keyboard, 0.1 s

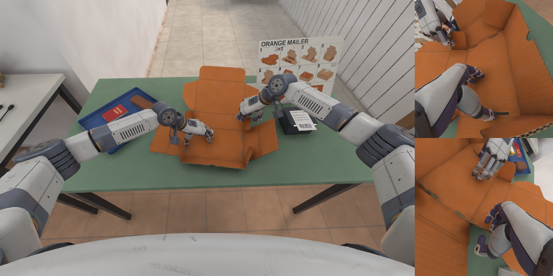R 183 559 493, 19 97 13, -98 17 12, 17, tips 17 25 106, 17 70 108, 6 44 74, -10 40 66, -21 39 59. L -43 609 411, 0 100 1, -97 0 -25, 87, tips 12 0 125, 21 -98 126, 4 -106 124, -12 -98 122, -28 -96 106. Base. Head 0 55. Camera 1405, 0 81 58, 100 0 0

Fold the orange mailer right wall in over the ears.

R> x6 thumb 1 2 -1 index 0 -1 0 L> z4
